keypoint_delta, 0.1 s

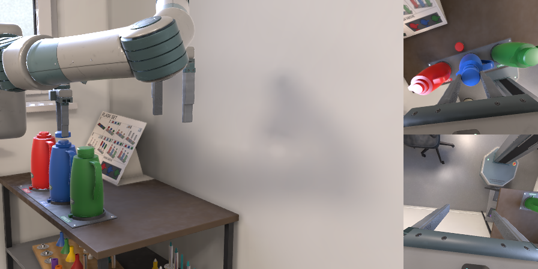R -71 180 1212, 0 100 0, -58 0 82, 128. L -520 351 1836, 0 100 0, 50 0 -87, 56. Base. Camera 626, 0 19 98, 100 -2 0

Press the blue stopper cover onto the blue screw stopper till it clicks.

R500500500500500500500500500 L500508500497501510506501492 B500500500
